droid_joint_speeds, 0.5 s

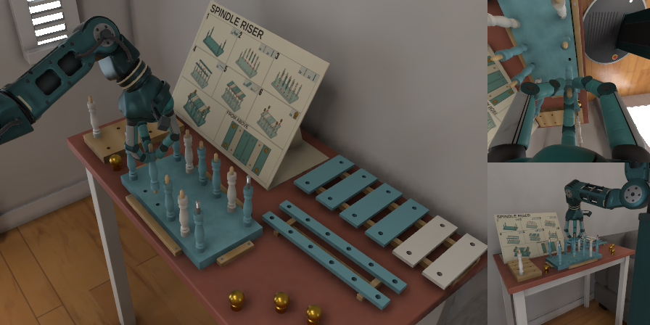R joints -26 -10 116 -32 -82 -126, 351 70 150, 0 1 -100, -86 50 0, 13, tips 0 -14 152, 14 8 152, -12 7 152. Torso joints 812. Base. Camera 114 -722 763, 38 69 -62, 88 -48 1

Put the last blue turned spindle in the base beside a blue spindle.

[0.06, -0.05, -0.03, 0.01, 0.09, 0.00, 1.00, 0.000, 0.000, 0.000, 0.000, 0.000, 0.000, 0.000, 0.000, 0.000, 0.000, 0.000, 0.000, 0.000]
